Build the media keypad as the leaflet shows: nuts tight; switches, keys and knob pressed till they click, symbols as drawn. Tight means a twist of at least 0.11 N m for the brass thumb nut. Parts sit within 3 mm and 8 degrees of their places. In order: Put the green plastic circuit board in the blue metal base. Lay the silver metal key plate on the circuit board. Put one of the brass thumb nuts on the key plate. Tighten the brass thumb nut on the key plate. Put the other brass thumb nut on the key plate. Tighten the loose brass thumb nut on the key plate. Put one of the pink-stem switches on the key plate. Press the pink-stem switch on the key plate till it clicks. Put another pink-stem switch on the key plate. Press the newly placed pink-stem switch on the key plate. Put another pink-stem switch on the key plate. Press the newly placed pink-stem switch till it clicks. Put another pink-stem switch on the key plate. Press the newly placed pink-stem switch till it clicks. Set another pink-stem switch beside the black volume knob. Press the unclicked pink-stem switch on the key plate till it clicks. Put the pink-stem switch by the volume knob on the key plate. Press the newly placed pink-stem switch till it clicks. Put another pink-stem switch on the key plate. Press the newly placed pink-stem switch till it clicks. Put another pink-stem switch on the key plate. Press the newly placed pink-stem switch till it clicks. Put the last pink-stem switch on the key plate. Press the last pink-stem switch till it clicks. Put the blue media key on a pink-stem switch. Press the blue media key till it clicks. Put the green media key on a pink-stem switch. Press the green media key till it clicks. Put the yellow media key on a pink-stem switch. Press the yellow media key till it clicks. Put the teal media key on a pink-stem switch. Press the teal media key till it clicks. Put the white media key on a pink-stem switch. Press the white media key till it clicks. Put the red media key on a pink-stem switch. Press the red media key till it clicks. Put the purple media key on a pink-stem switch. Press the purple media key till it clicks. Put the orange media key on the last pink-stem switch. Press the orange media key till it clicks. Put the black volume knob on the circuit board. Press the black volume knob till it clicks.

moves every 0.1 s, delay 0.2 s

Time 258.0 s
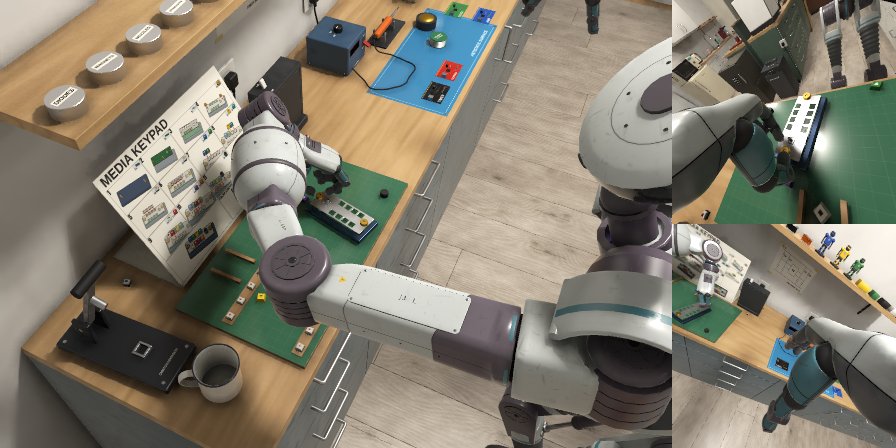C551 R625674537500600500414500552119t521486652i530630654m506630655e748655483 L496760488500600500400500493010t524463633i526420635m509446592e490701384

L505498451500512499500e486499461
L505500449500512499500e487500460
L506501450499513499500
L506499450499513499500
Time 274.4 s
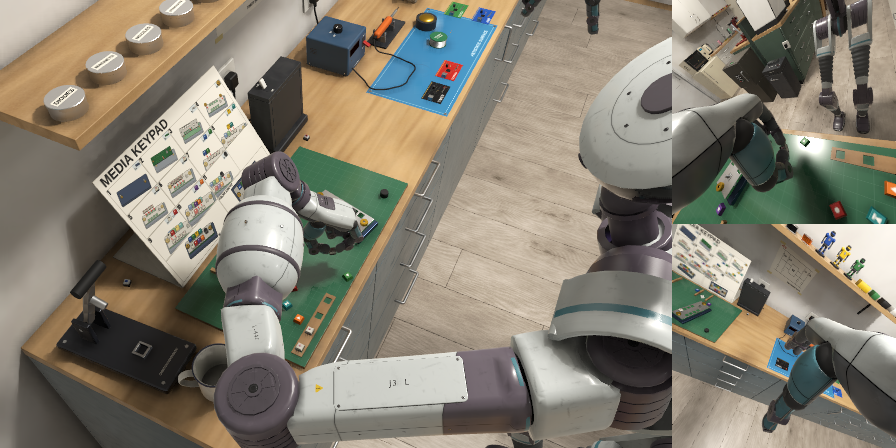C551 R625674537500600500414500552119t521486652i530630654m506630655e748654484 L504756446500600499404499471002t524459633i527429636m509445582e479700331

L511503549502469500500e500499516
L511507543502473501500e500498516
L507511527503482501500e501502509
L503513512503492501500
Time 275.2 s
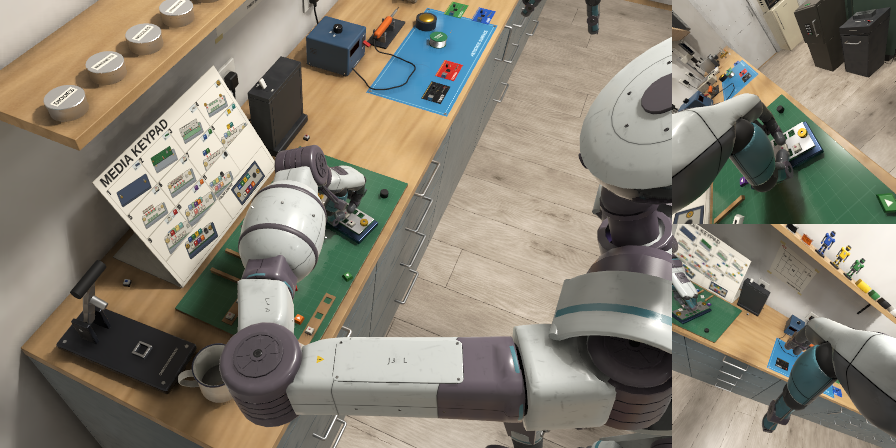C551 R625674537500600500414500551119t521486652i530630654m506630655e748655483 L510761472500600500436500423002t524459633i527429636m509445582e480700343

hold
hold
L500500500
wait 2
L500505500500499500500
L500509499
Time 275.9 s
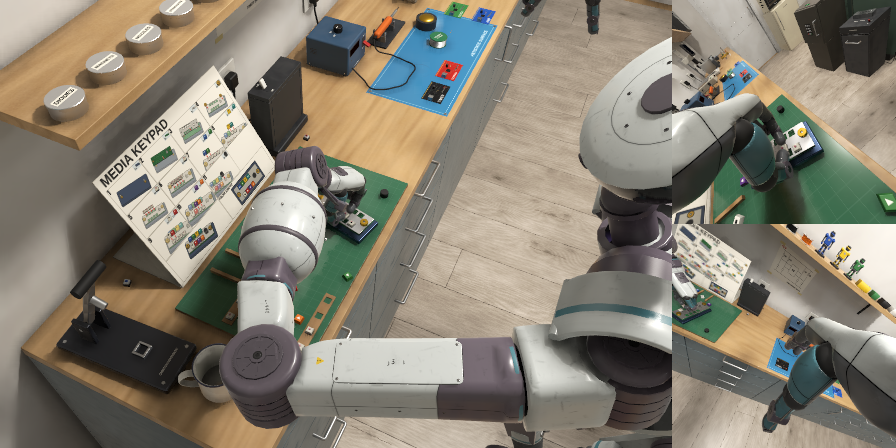C551 R625674537500600500414500552119t521486652i530630654m506630655e748655483 L510761472499600501436500423002t524459633i527429636m509445582e480700343

L500509499500499500500
L500506500
L500504500
hold
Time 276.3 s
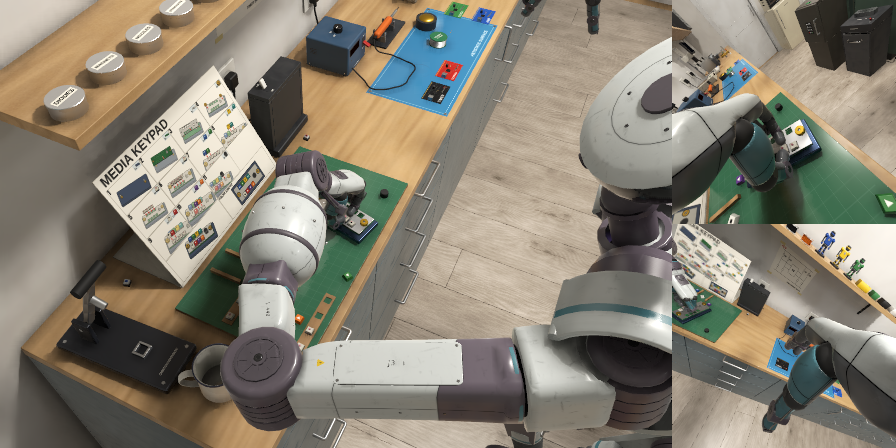C551 R625674537500600500414500552119t521486652i530630654m506630655e748655483 L510764472499600501437500422002t524459633i527429636m509445582e480702342

hold
Lt501497499i501502499m500500499
Lt500499500i500501500
Lt500501500i500499500m500500501
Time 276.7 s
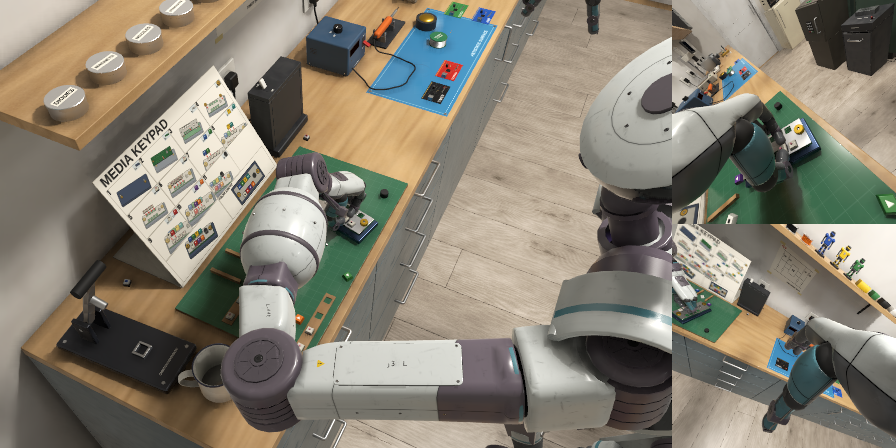C551 R625674537500600500414500552119t521486652i530630654m506630655e748655483 L510764472499600501437500422002t524459633i527429636m509445582e480702342

Lm500500501
Lt500502500i500498500
Lt500502500
Lt500503500i499496500m500500501
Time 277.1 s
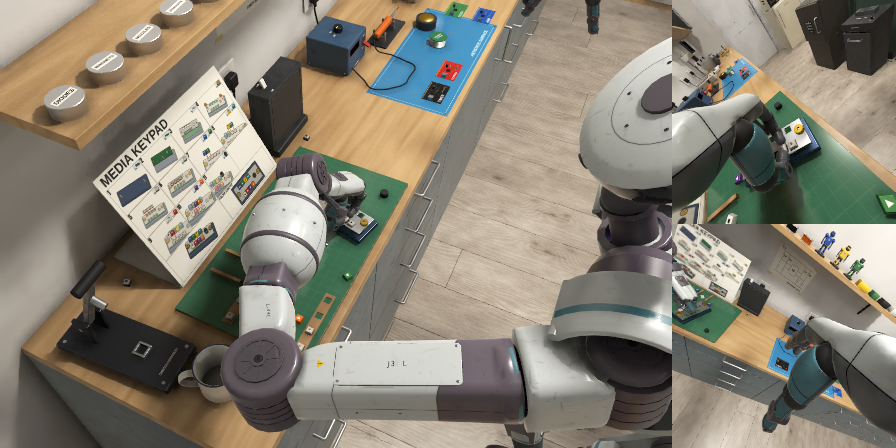C551 R625674537500600500414500552119t521486652i530630654m506630655e748655483 L510765472499600501437500422003t524460633i527428636m509445582e480702342

Lt500505500i499493500m500501506
Lt500503500m500500507
Lt501501500m500500507
L500499500m500500505
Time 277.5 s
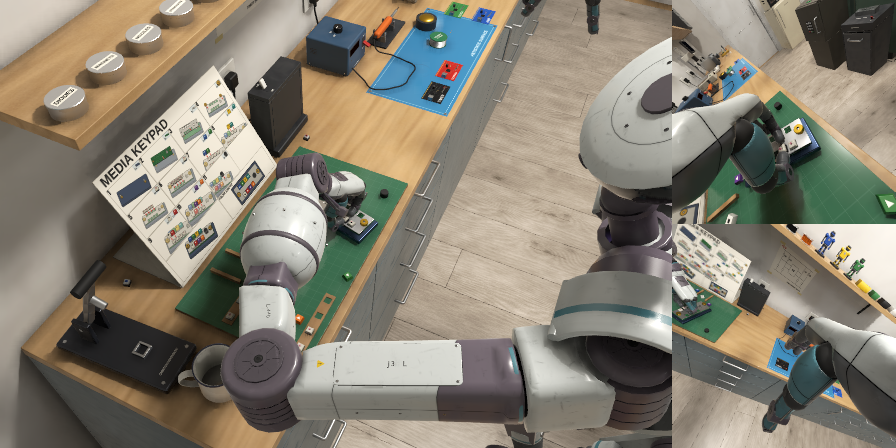C551 R625674537500600500414500552119t521486652i530630654m506630655e748655483 L510765472499600501437500422009t524464633i526422636m509446586e480702342

L500495500t500499500
L499491499m500500502
L494491494502501499500
L490495490503502497500e499501485
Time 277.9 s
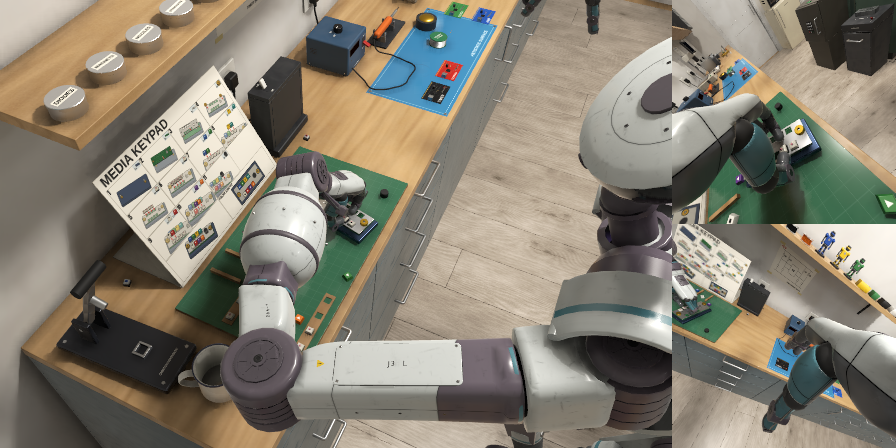C551 R625674537500600500414500552119t521486652i530630654m506630655e748655483 L510763472499600501437500422010t524464633i526420636m509446592e480702342

L491502490502501497500i500500499e500505487
L494507493501501498500e501508492
L497510497e502507496
L499511500e502507499
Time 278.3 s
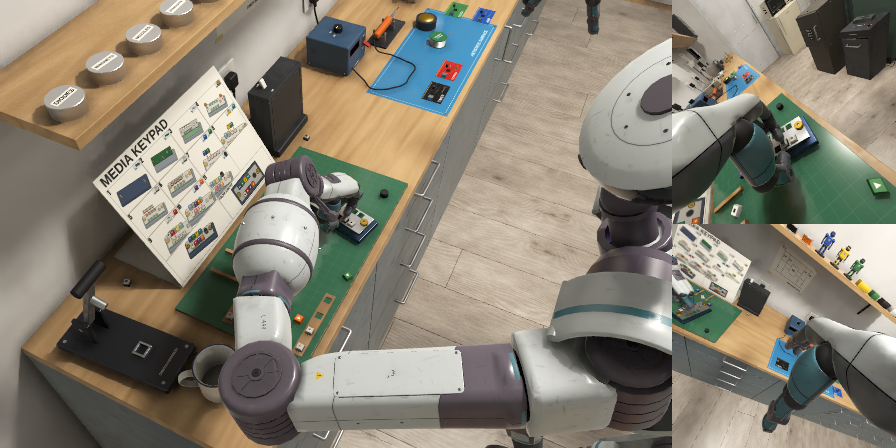C551 R625674536500600500414500551119t521486652i530630654m506630655e748655483 L507762469502600504436505423010t524463633i526420635m509446592e480702337

L499514500i500500502e501506500
L499516499
Li499498505
Li499498506
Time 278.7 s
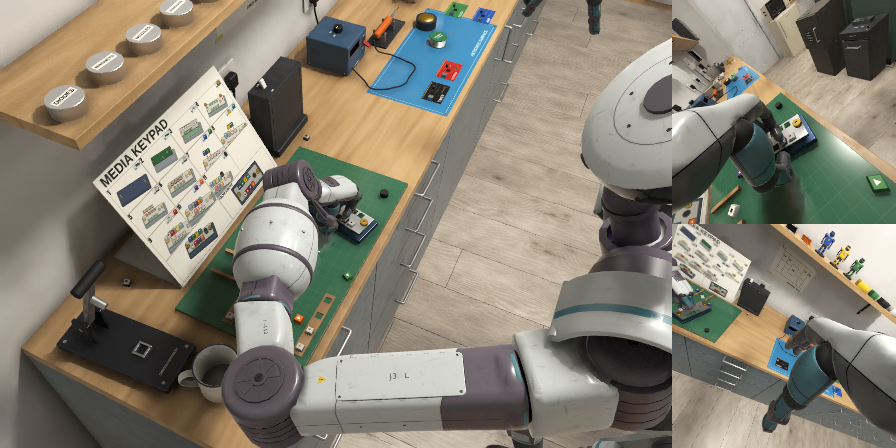C551 R625674537500600500414500552119t521486652i530630654m506630655e748655483 L507763469503600505436506424009t524463633i527422631m509446592e480705337

Li499497507
hold
Li498496508
hold
L498515498i498495508
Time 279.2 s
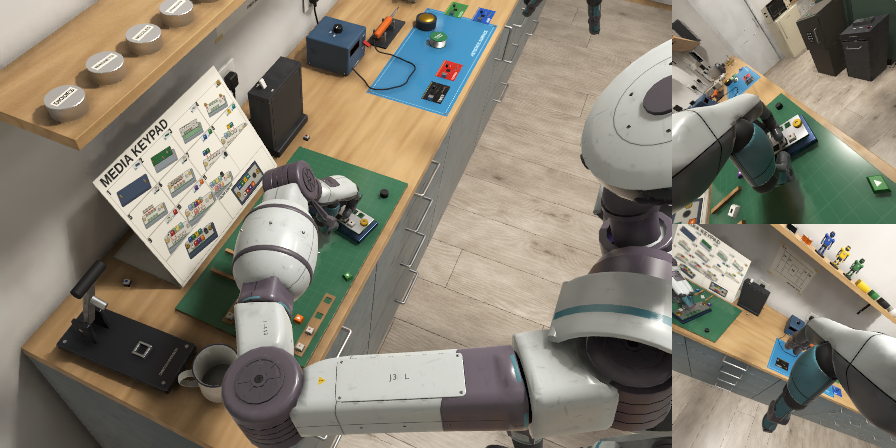C551 R625674536500600500414500552119t521486652i530630654m506630655e748655483 L507763469504600506436507424009t524463633i527422632m509446592e480705336

L498510498i498494508
L498503498
L498495499i498494507
L497488499499498501500
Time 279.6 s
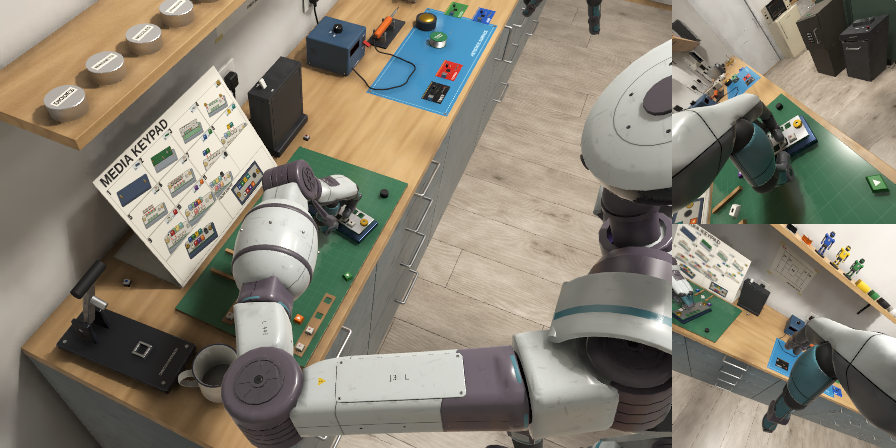C551 R625674536500600500414500551119t521486652i530630654m506630655e748655483 L507762468504600506436507424009t524463633i526422636m509446592e480705336

L491485492499491501500i499496502e497483485
L483487482499482500500i501502496
L473493472499474500500i501504494
L468498466499470500500
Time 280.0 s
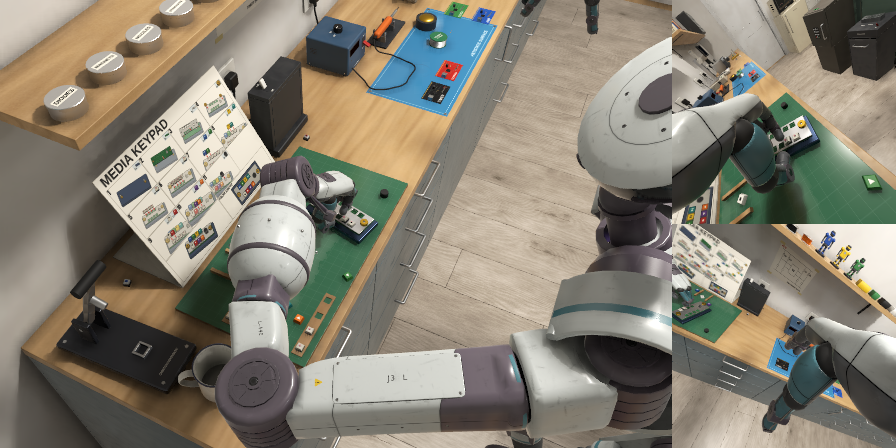C551 R624674537500600500414500552119t521486652i530630654m506630655e748655483 L504757466502600504443505418012t524463633i525416641m509446592e479701333

L466500465500468501500e505484451
L466500467500467501500
L466500467499467500500
L466500467499467500500
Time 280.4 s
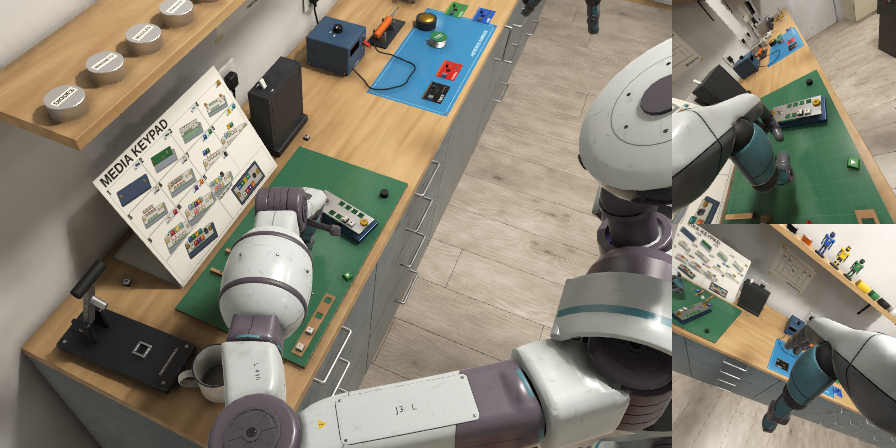C551 R624674536500600500414500551119t521486652i530630654m506630655e748655483 L490756452500600504485504401010t524463633i526420636m509446592e480694314

L466500466499467501500
L466501466499467500500e509500473
L466501466499467500500e508499478
L465501467498467500500e506500483
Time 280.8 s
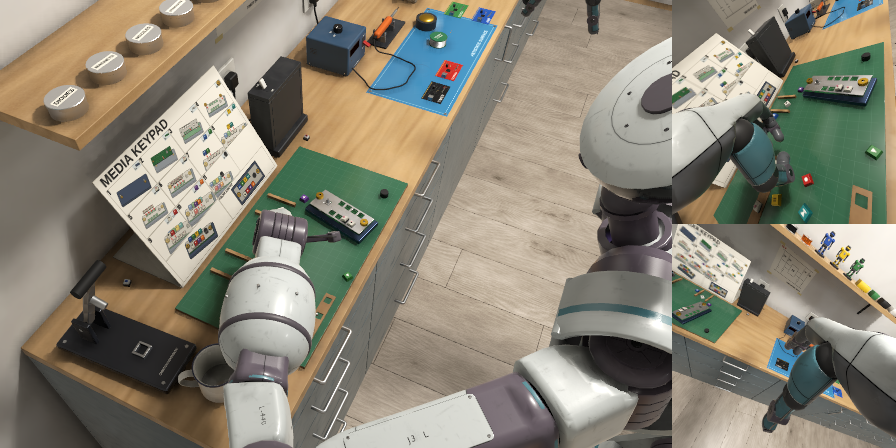C551 R625674537500600500414500551119t521486652i530630654m506630655e748655483 L475756437500600503534503406010t524463633i526420636m509446592e484692298

L466501467498467500500e505501487
L467502468498468500500
L472511473499473501500
L479521479499480501500
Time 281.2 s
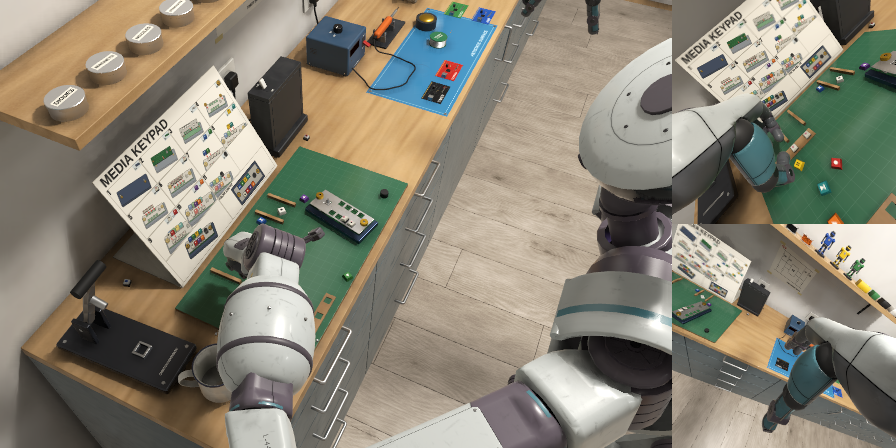C551 R625674537500600500414500551119t521486652i530630654m506630655e748655483 L460756423500600502575501433010t524463633i526420636m509446592e487692289

L488522488498489500500
L496518496498496500500
L500511500
hold
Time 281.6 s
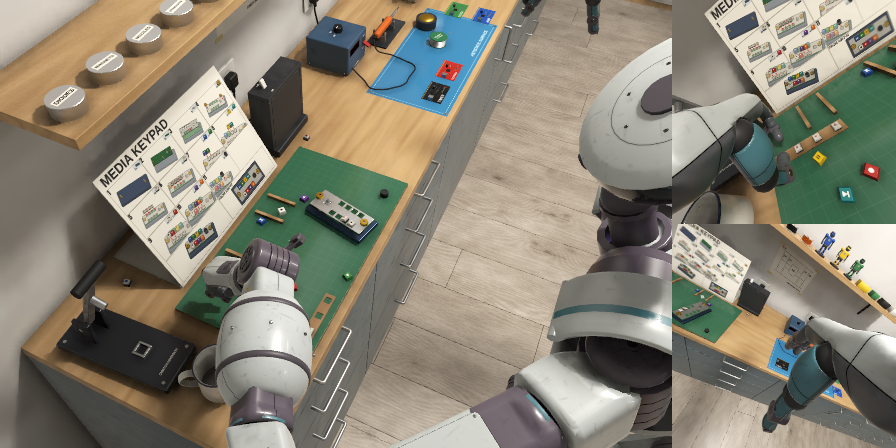C551 R625674537500600500414500552119t521486652i530630654m506630655e748655483 L453763415500600501589500454010t524463633i526420636m509446592e489696287

hold
hold
hold
hold
hold
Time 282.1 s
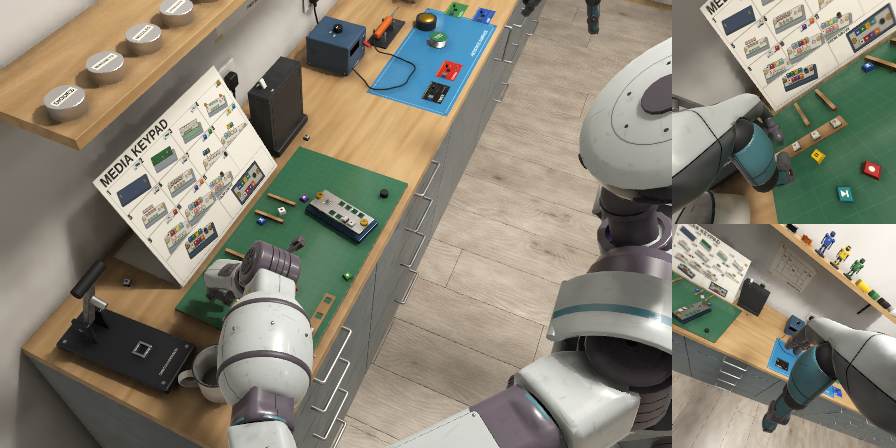C551 R625674537500600500414500552119t521486652i530630654m506630655e748655483 L453765415500600500589500454010t524463633i526420636m509446592e489697287

L501505506500499500500e497500507
L503510511
L503514511500499500500
L502513507
L501508503
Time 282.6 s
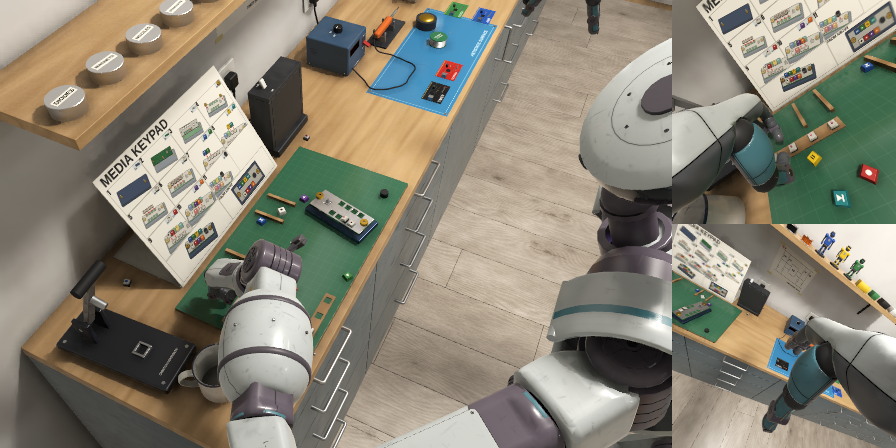C551 R625674537500600500414500552119t521486652i530630654m506630655e748655483 L454767417500600500589500455010t524463633i526420636m509446592e488698290

hold
L500500500
hold
Li500502500
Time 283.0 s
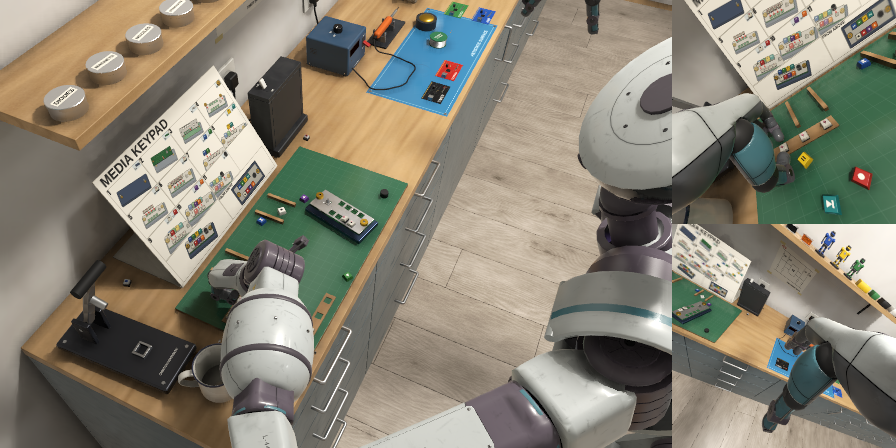C551 R625674537500600500414500552119t521486652i530630654m506630655e748655483 L454771419500600500589500455010t524463633i526420636m509446592e487700292

Lt500497500i501506500
hold
Lt500497500i501506500
Lt500497500i500506500
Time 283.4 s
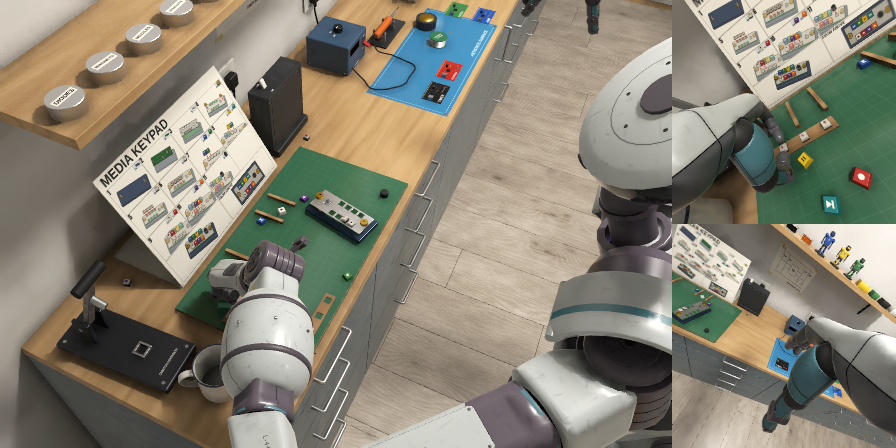C551 R625674537500600500414500552119t521486652i530630654m506630655e748655483 L454771419500600500589500455007t524462633i526424636m509446592e487700292

Lt500497500i500505500
Lt500497500i500506500
Lt501500500i500500499
Lt501499499i501503498
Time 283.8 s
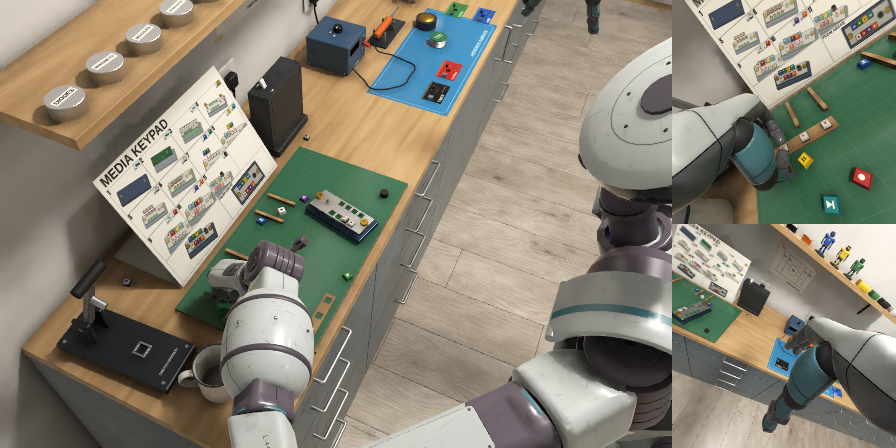C551 R625674537500600500414500552119t521486652i530630654m506630655e748655483 L454771419500600500589500455001t524459633i527429637m509446592e487700292

Lt501497498i501505497m500500496
hold
L501496500m500500496
L501490500m500500496
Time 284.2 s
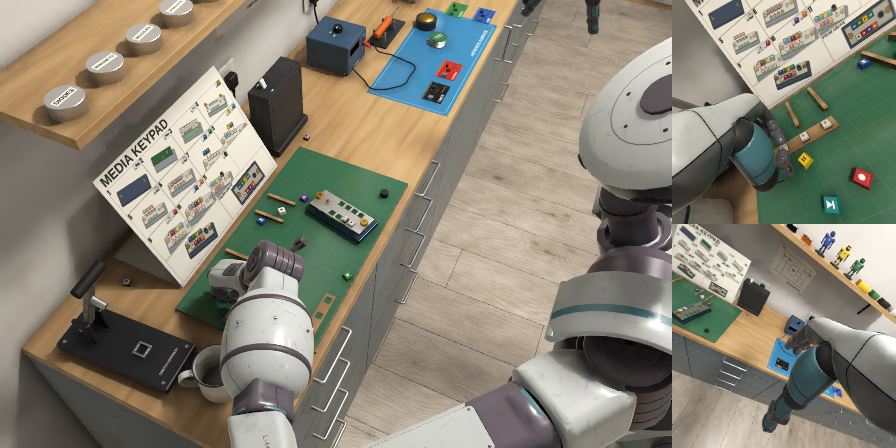C551 R625674537500600500414500552119t521486652i530630654m506630655e748655483 L454771419500600500589500455001t525459633i527429636m509446590e487700292

L501480500t500497499m500500496
L501472501m500500496e498486499
L506470507500506500500m500500496e497482502
L513474515500513500500
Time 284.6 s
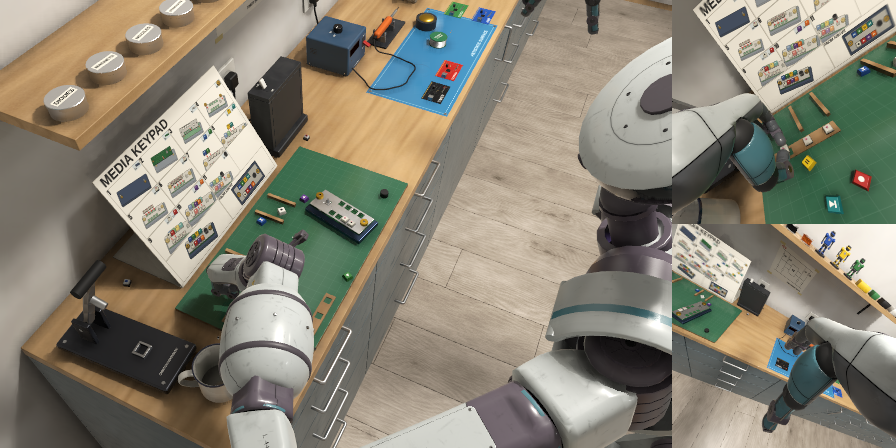C551 R625674537500600500414500552119t521486652i530630654m506630655e748655483 L454765419500600500589500455001t524460633i527430636m509446585e487699292

L522484524500522500500m500499497
L529494531500529500500
L532499535500532500500e494497516
L533500535500532499500e493496519
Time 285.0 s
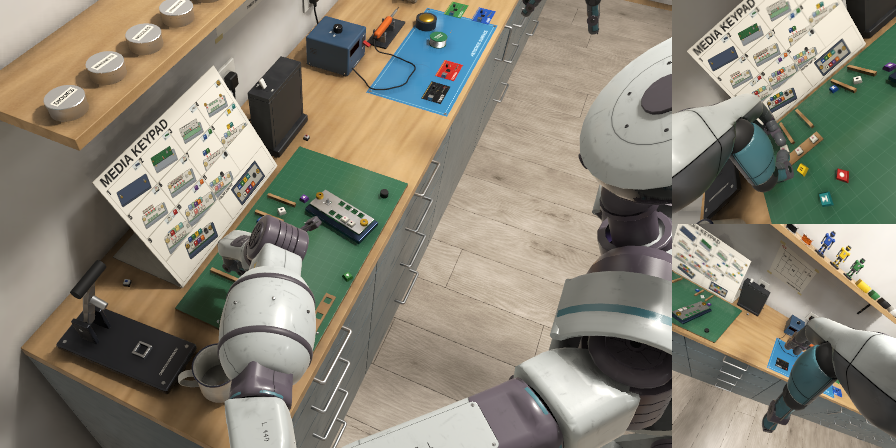C551 R625674537500600500414500552119t521486652i530630654m506630655e748655483 L461756427499600500576501435002t524460634i527430636m509445581e486693293

L533501535500533499500e493497523
L532500535501533499500e493498526
L532499536501533499500e492498530
L533501535501532499500e492499534
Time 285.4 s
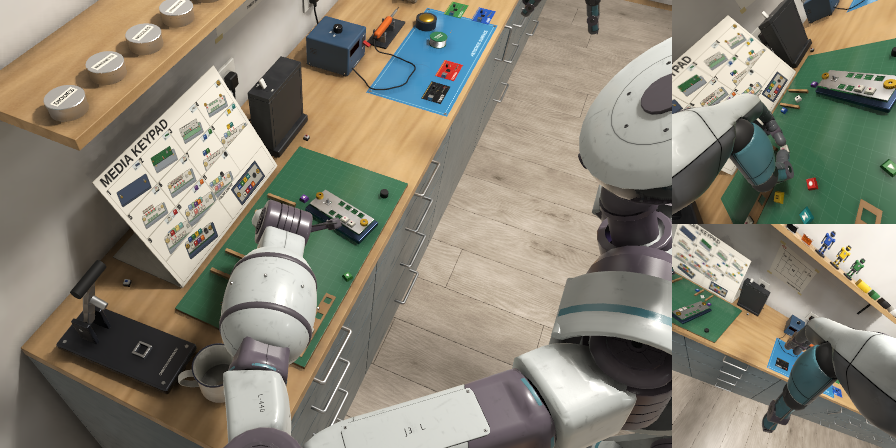C551 R625674537500600500414500552119t521486652i530630654m506630655e748655483 L476756442499600499537500407002t524460634i527430636m509445581e483692302

L533501535500532499500e493503538
L532500536500533499500e495507543
L533500536501533499500e497511546
L533501535500532499500e498511549
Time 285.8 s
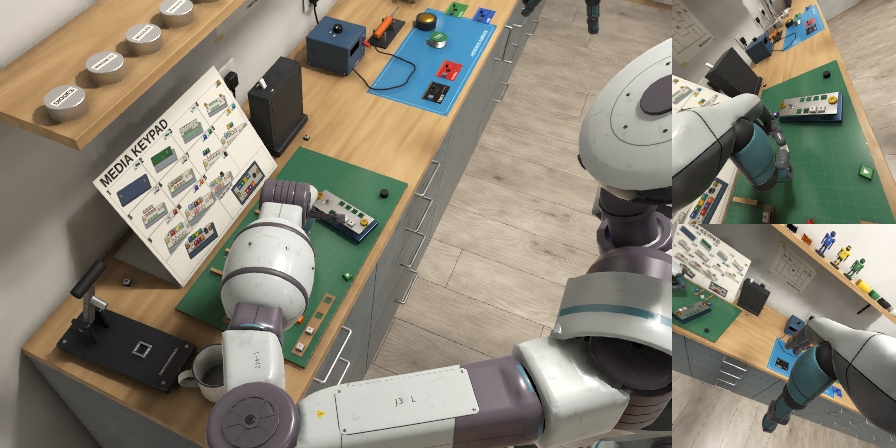C551 R625674537500600500414500552119t521486652i530630654m506630655e748655484 L490756457499600500489499401002t524460634i527430636m509445581e479691316

L531504533500530499500e501515551
L528506530500527499500e503514548
L518510520500518499500
L508513508500508500500
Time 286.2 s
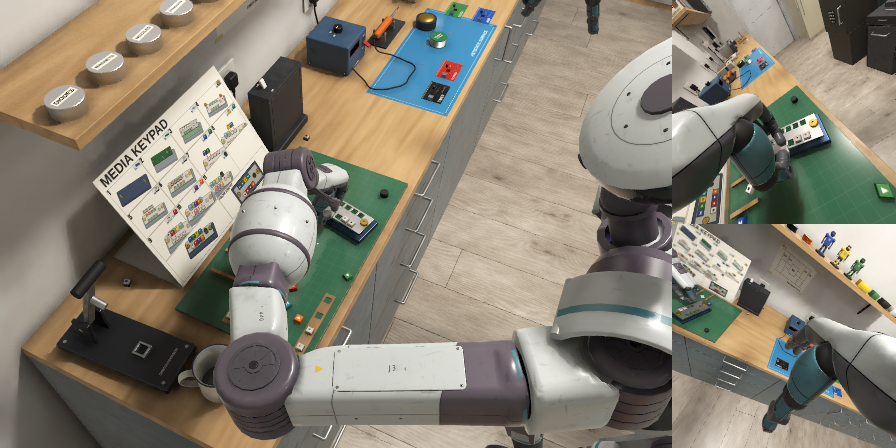C551 R625674537500600500414500552119t521486652i530630654m506630655e748655484 L503757472499600500445500416002t524460634i527430636m509445581e479696337

L501508501
hold
hold
hold
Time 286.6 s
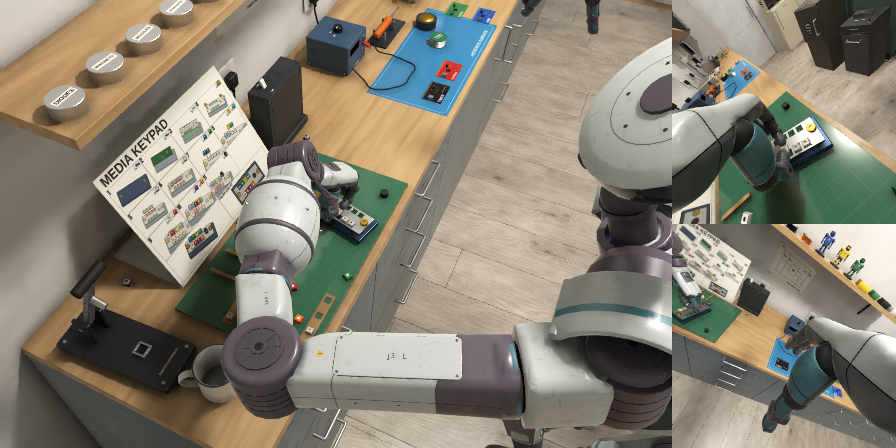C551 R625674537500600500414500551119t521486652i530630654m506630655e748655484 L507761475499600500436500423002t524460634i527430636m509445581e480700346

Lt501495498
hold
L500500500
hold
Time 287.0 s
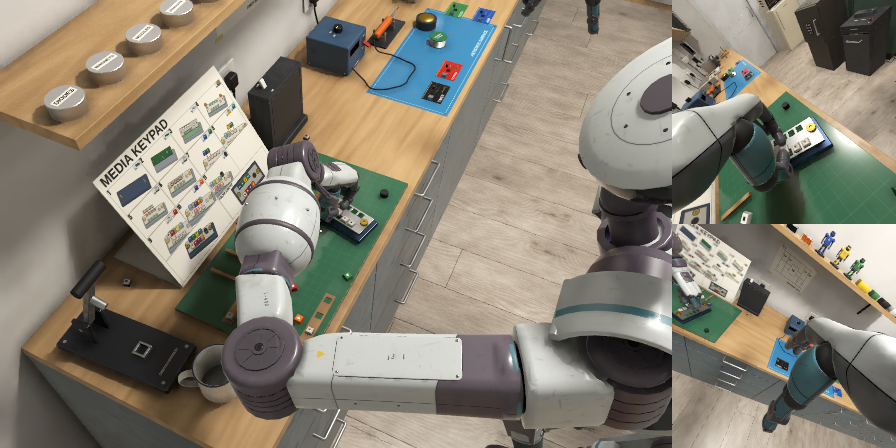C551 R625674537500600500414500552119t521486652i530630654m506630655e748655483 L507761476499600500436500423002t524460634i527430636m509445581e480700346

hold
hold
L500504501500499500500
L500509501500498500500
L500510500500498500500
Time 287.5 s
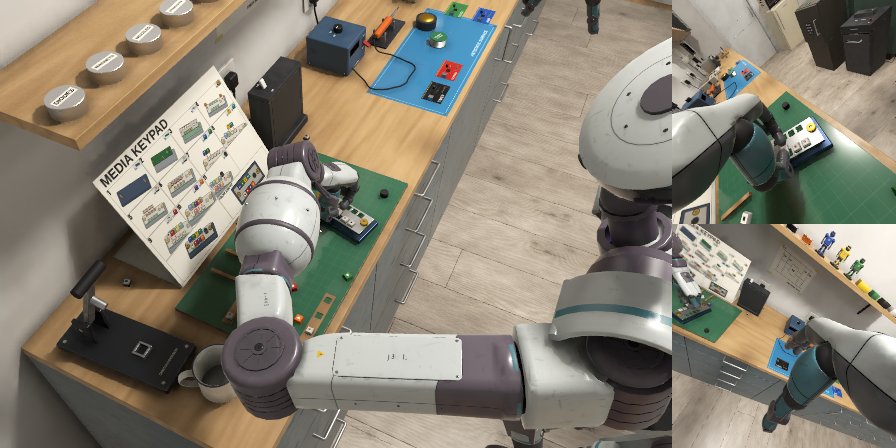C551 R625674537500600500414500552119t521486652i530630654m506630655e748655483 L507761476499600500436500423002t524460634i527430636m509445581e480700346

L500507500
hold
Li501503499
hold
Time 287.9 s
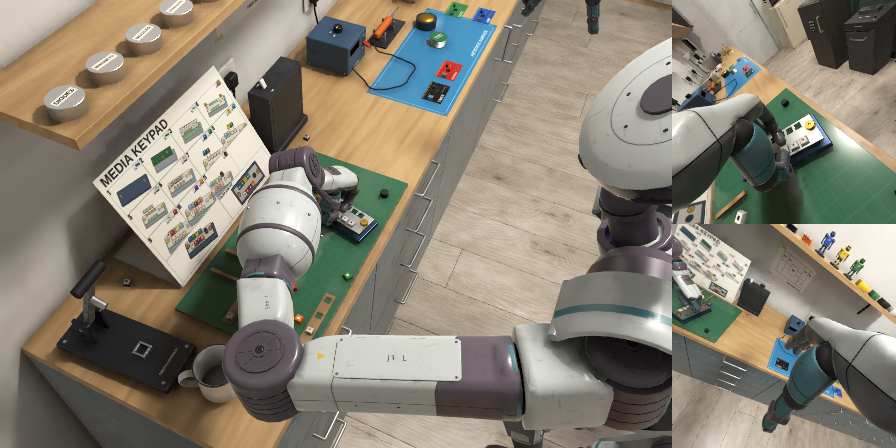C551 R625674537500600500414500552119t521486652i530630654m506630655e748655483 L507764476499600501438500422002t524460634i527430635m509445581e480702346

hold
Lt501497499i500501500
Lt500501500i499500500
Li500499500
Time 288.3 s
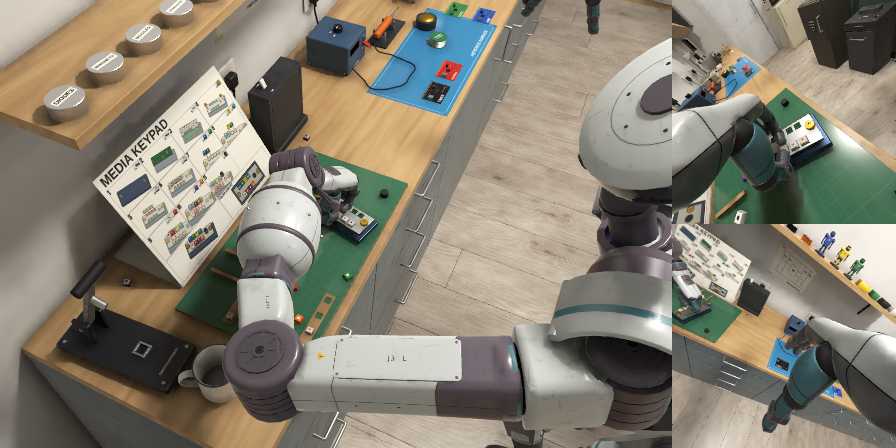C551 R625674537500600500414500552119t521486652i530630654m506630655e748655483 L507764476499600501438500422001t524459633i528430636m509445581e480702346

L500501500t500502500
Lt500502500i500498500
Lt500502500i499498500
Lt500505500i499494500m500500502
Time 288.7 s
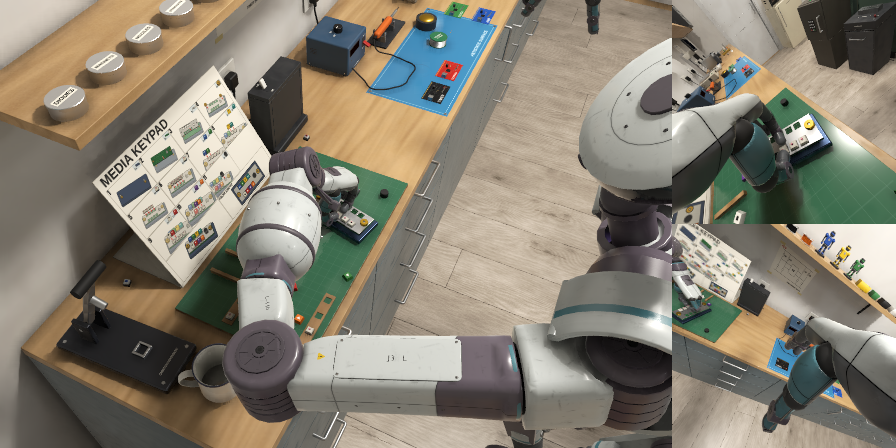C551 R625674537500600500414500552119t521486652i530630654m506630655e748655483 L507764476499600500438500422003t524461633i528430636m509445581e480702346

Li499492500m500501506
Lt500502500m500500507
Lt500499500m500500507
L500497500t500498500m500500506
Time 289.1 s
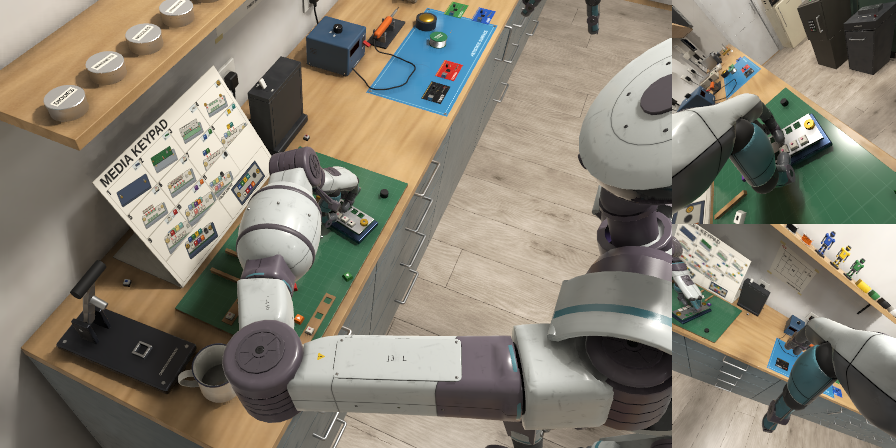C551 R625674537500600500414500552119t521486652i530630654m506630655e748655483 L507764476499600500438500422011t524465633i526423636m509445585e480702346

L500492500m500501505
L497491496501500499500
L491494489503501498500e499501486
L489500487503502497500e500505484
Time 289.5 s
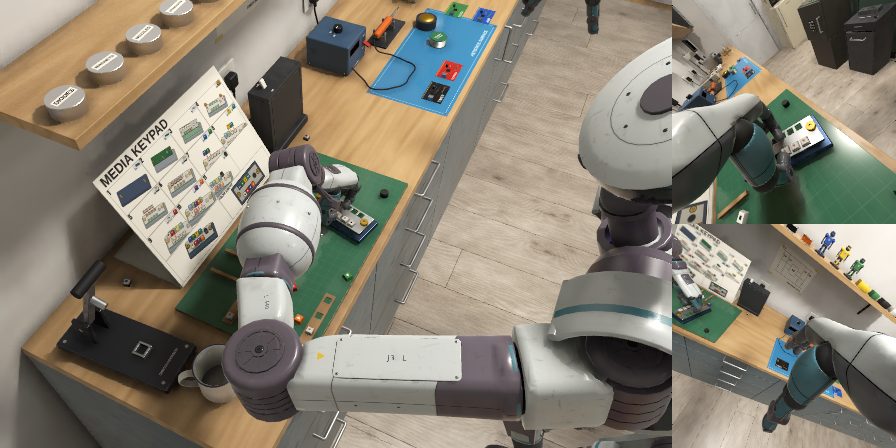C551 R625674537500600500414500552119t521486652i530630654m506630655e748655483 L507762476500600501438500422010t524464633i526421636m509446592e480702345

L492506491502502498500
L496511495501501499500
L499512499
L499510499
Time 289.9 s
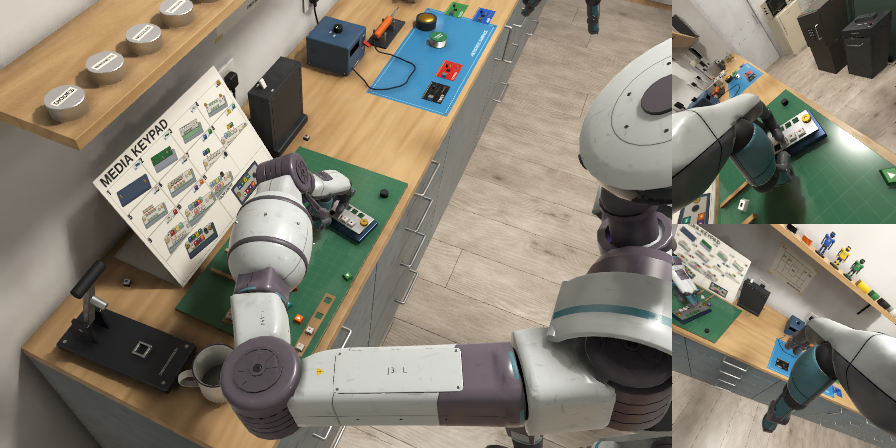C551 R625674536500600500414500552119t521486652i530630654m506630655e748655483 L503762472503600505436505423010t524464633i526420635m509446593e480703340

L498502498i500503500
L498496498
L498492498i500504500
L499492499
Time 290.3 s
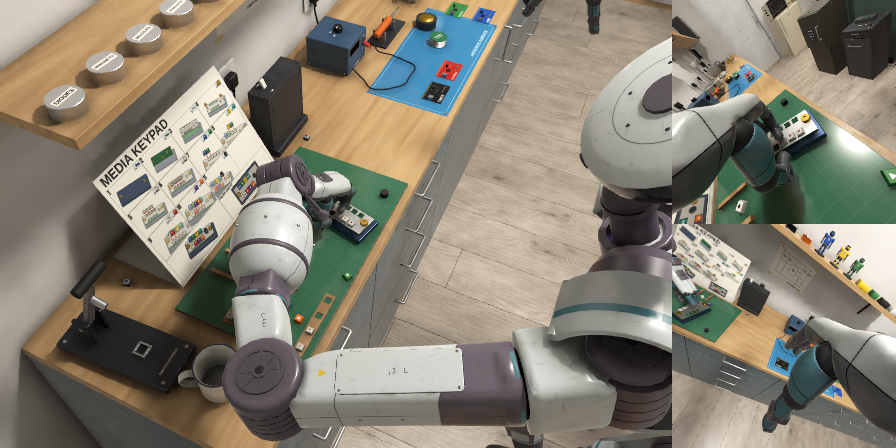C551 R625674537500600500414500552119t521486652i530630654m506630655e748655483 L503763472503600505436506423011t524464633i526418636m509446593e480705339

hold
L501501500i500500499
L500505500i500499500
L500509500
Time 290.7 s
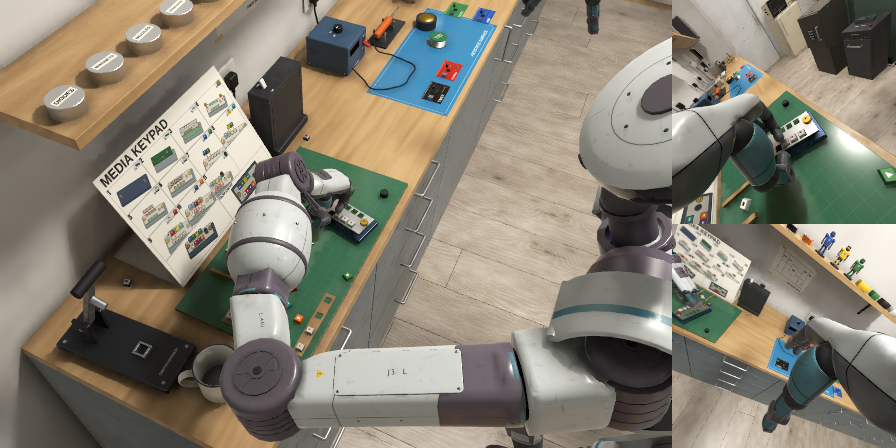C551 R625674537500600500414500551119t521486652i530630654m506630655e748655483 L503761471503600505436505423009t524463633i526422635m509446593e480703339

L500512500e501503501
L500512500e501503501
L499515499e501505501
L499515499i499498503
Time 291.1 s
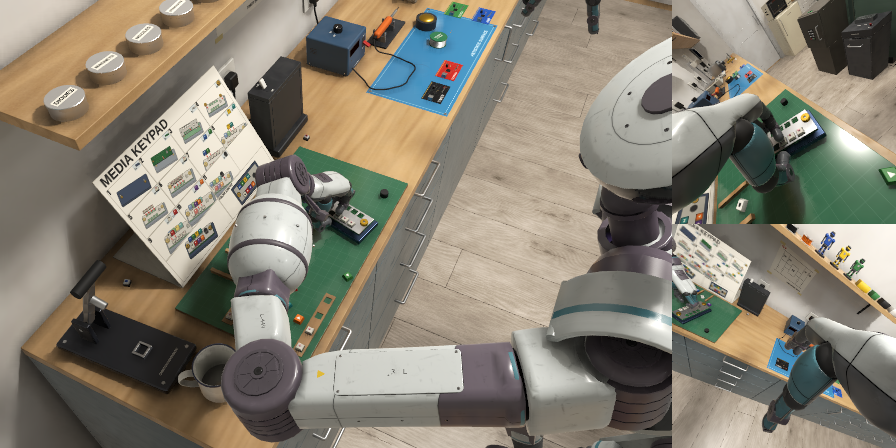C551 R625674537500600500414500552119t521486652i530630654m506630655e748655483 L503763471503600505436506423009t524463633i526422633m509446593e480704339

Li499497505
Li499496506
hold
Li498495507
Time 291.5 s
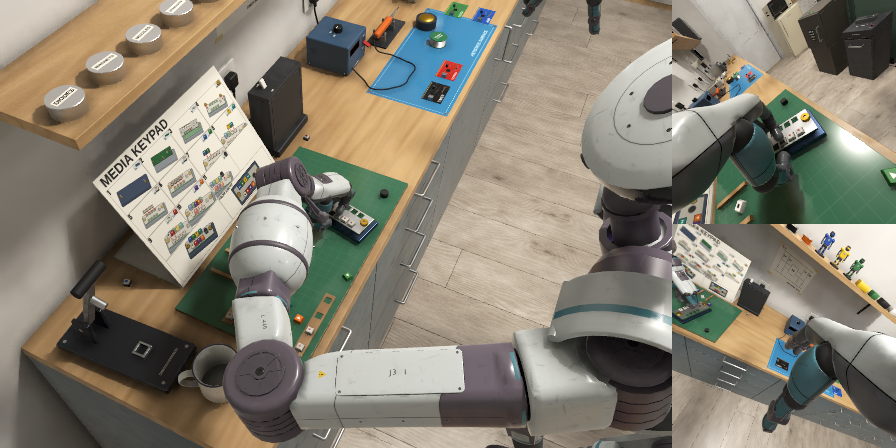C551 R625674537500600500414500552119t521486652i530630654m506630655e748655483 L503764472504600506436507423008t524463633i527423631m509446593e480705339

Li498494508
hold
Li498493508
L499512499
L499506499i498492508
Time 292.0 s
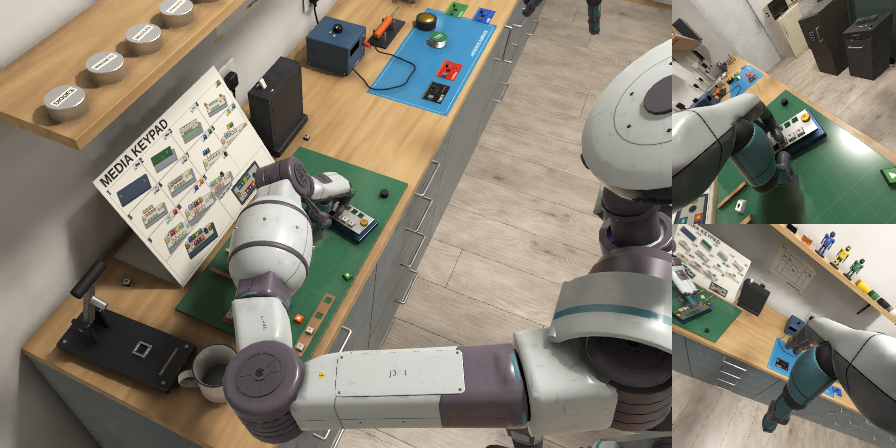C551 R625674536500600500414500551119t521486652i530630654m506630655e748655483 L503763472504600506436507423009t524463633i527422633m509446593e480705339

L499498499
L499490500i498492506
L495485496
L486485487499498501500i500499499e497487486
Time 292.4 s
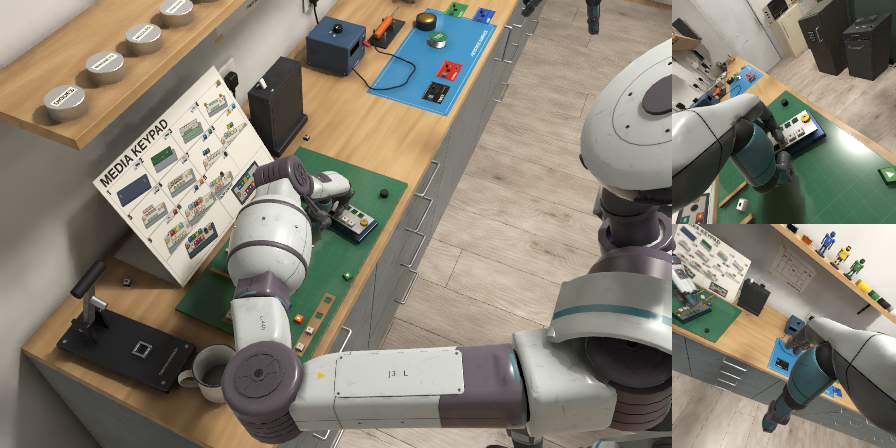C551 R625674536500600500414500551119t521486652i530630654m506630655e748655483 L503762471504600505436506423009t524463633i526421638m509446593e480705339

L476490475499497500500i501505495e498489475
L468495466499496500500i502505495e500494467
L463499462499495501500i501504496e501496465
L463501462499495501500e502497465
